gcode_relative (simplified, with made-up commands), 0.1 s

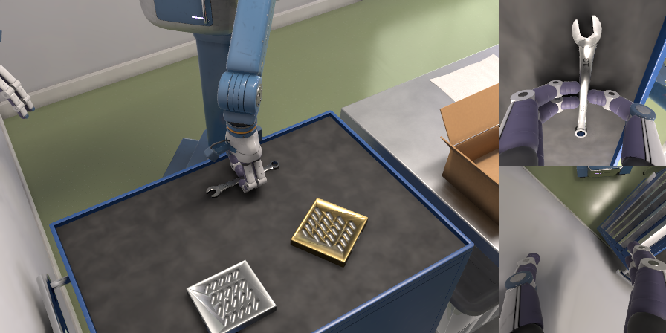R 662 -225 158, 1 0 -100, 0 100 0, 126, tips 0 -75 146, 12 74 147, -12 74 147. L 603 283 -1, 0 0 -100, -71 -71 0, 9, tips 0 15 129, 12 -11 130, -12 -11 130. Camera 1349 522 839, -67 -20 -71, -27 96 -2

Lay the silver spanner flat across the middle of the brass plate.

T2 G91 G1 X0.0 Y0.0 Z8.6 A0.0 B-0.2 C-0.5 S4.7
T2 M100 (index) 0.0 1.4 0.0
T2 M100 (middle) 0.0 1.4 0.0
